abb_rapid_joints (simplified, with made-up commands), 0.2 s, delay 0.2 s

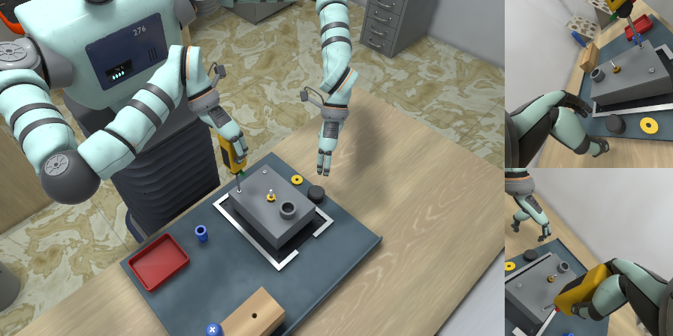R joints 87 27 -64 117 101 -136 148, 420 30 261, 1 0 -100, 100 0 1, 36, tips 13 14 104, 18 63 105, 4 63 105. L joints 70 73 -77 101 105 -41 -3, 516 231 138, 0 0 -100, -62 78 0, 52, tips 13 -7 104, 18 -71 105, 4 -72 105. Torso joints 252. Base. Camera 864 -262 877, -49 37 -79, 66 75 -5
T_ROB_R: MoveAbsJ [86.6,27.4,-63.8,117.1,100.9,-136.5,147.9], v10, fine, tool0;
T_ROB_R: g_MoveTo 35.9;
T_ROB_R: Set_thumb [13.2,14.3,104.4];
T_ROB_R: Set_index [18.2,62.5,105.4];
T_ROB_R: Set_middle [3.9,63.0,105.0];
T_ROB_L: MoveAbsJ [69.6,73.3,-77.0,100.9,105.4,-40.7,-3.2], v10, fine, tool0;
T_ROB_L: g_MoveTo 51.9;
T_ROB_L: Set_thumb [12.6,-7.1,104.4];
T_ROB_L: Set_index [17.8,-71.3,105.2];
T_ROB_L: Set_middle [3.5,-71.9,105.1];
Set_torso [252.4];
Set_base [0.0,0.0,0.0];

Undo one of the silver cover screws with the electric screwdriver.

T_ROB_R: MoveAbsJ [85.8,27.2,-64.1,116.9,99.9,-136.2,147.4], v20, fine, tool0;
T_ROB_R: g_MoveTo 21.0;
T_ROB_R: Set_thumb [15.8,45.3,94.5];
T_ROB_R: Set_index [16.9,42.2,100.1];
T_ROB_R: Set_middle [3.4,51.8,101.9];
T_ROB_L: MoveAbsJ [69.6,73.1,-76.9,100.6,105.7,-40.8,-3.4], v10, fine, tool0;
T_ROB_L: g_MoveTo 52.1;
T_ROB_L: Set_thumb [12.8,-7.7,104.4];
T_ROB_L: Set_index [17.7,-72.0,105.2];
T_ROB_L: Set_middle [3.5,-72.0,105.0];
Set_base [0.2,-0.1,0.0];
